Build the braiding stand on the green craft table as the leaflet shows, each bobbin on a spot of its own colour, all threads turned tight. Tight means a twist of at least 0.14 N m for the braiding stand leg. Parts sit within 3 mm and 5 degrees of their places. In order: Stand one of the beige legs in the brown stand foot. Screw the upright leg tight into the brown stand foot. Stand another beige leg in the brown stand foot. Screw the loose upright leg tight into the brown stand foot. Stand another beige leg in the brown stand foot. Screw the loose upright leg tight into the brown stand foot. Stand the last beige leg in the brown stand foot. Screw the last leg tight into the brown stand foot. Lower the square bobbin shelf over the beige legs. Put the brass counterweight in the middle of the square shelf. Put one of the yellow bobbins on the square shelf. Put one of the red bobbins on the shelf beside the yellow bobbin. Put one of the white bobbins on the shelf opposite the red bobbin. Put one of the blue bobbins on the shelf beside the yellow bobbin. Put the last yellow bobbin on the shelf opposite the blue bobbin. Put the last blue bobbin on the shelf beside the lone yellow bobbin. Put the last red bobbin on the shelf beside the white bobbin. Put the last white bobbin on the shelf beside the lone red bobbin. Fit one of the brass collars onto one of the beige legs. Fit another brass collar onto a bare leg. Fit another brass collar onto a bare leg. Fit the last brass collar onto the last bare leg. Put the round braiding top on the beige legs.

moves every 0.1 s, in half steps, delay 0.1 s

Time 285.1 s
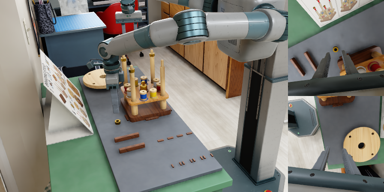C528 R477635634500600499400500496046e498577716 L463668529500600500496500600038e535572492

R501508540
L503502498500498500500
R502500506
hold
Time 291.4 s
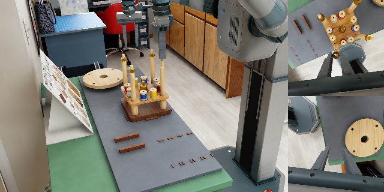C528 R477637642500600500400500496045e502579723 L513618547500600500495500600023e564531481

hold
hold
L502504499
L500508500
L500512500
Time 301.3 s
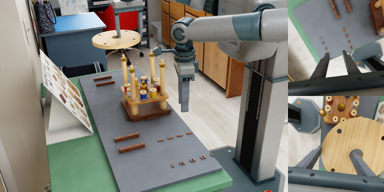C528 R480613600500600501405501469092e488562685 L527638480500600500496500600045e605558446

R582494397e492478397
R582496397498502501500e496480394
R580496399e500482393
R580496399e504482392
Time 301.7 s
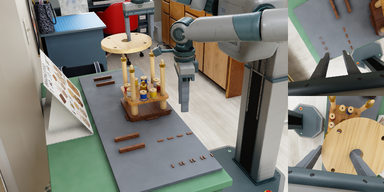C528 R493613583500600501405501470092e486558669 L527638480500600500496500600045e605558446

R579498403e508484394
R568504416
R558512431
R540522453
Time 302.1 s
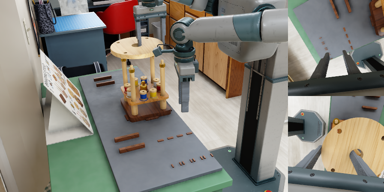C528 R504613568501600501404501470092e487555652 L528638480500600500496500600045e605558446

R526530472
R513524487
hold
R503502500
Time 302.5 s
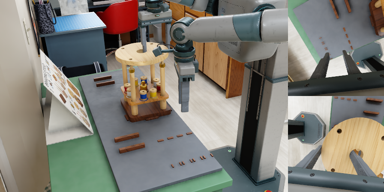C528 R508618563501600501405501470092e487557645 L527638480500600500496500600045e604558446

hold
hold
R502494503498500504500
hold
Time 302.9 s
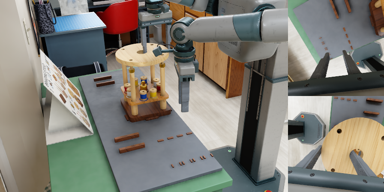C528 R508618562501600501404501470092e487558644 L528638480500600500496500600045e605558446

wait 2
R500496503
hold
R499498506
R499500508500498503500
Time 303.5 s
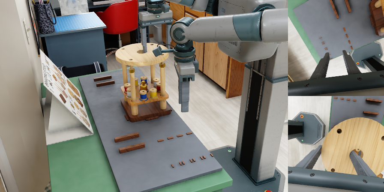C528 R508618562500600500404500470092e487557644 L528638480500600500496500600045e605558446

R500504510
R499506508
R499508506
R500508503
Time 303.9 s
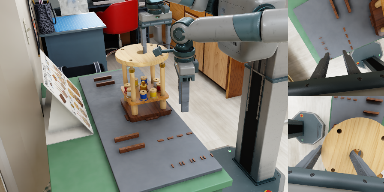C528 R508619563500600500405500470092e487558645 L527638480500600500496500600045e605558446

R501508502
R502508503
R502508503498500501500
R502508503
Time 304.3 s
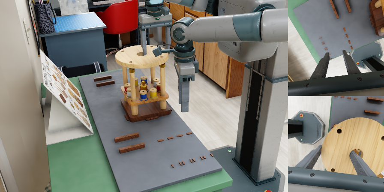C528 R508621563500600501405500469092e487559645 L527638480500600500496500600045e605558446

R500508503
R501508502
R501506502
R502502503
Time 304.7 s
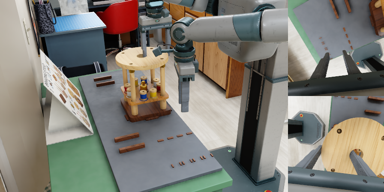C528 R508623563500600500405500469092e486561645 L527638480500600500496500600045e605558446

hold
hold
hold
hold
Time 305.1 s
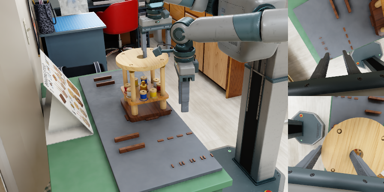C528 R508624563500600500405500469092e486561645 L527638480500600500496500600045e605558446

hold
R501496504
hold
hold
R501500504500500500514
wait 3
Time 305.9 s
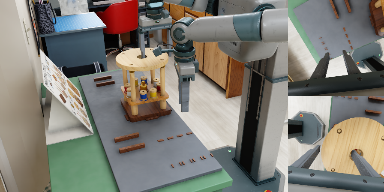C528 R508624564500600500405500469106e486561646 L528638480500600500496500600045e605558446

R501490504
R499468508
R491450525
R480444556
R468454586
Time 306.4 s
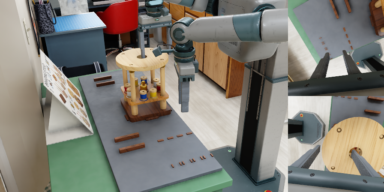C528 R507622564500600500405500469106e486560647 L527638480500600500496500600045e605558446

R458472612e497496612
R452490624
R450508631
R450522631
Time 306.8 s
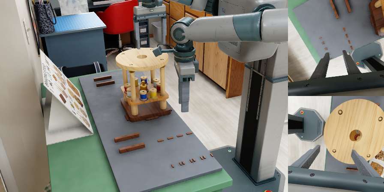C528 R501616579500600500405500469106e486558663 L528638480500600500496500600045e604558446

R452532630
R452540627
R454544626e520544622
R452546627e527544621
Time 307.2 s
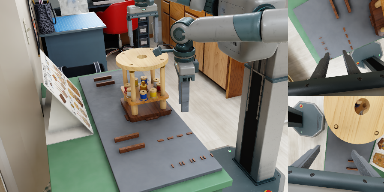C528 R493620599500600499405500469106e487564684 L528638480500600500496500600045e605559446

R452546627e534542621
R454548626
R454548626
R456546621
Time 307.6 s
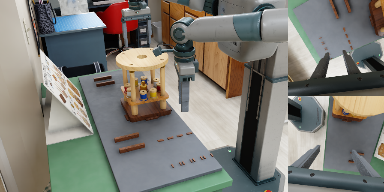C528 R486627619500600499405500469106e492571703 L528638480500600500496500600045e605558446

R457542613
R464536597
R473526572
R484516548
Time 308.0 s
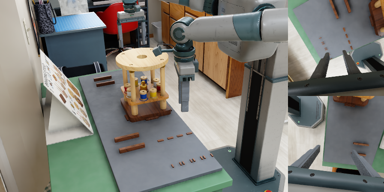C528 R479635637500600500405500469106e500578719 L527637480500600500496500600045e605558446

R491508525
hold
hold
hold
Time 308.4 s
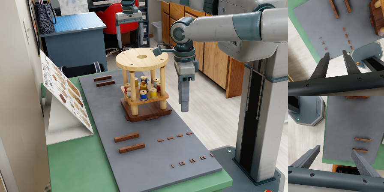C528 R476637643500600500405500469106e502580723 L527637480500600500496500600045e605558446

R502498503
hold
hold
hold
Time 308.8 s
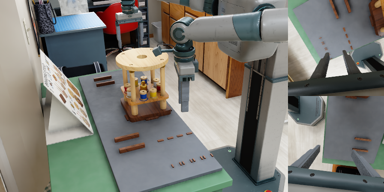C528 R476637643500600500405500469106e503580723 L527637480500600500496500600045e604558446

hold
hold
hold
hold
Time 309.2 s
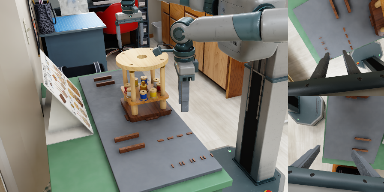C528 R476637643500600500405500469106e503580723 L527637480500600500496500600045e604558446

done
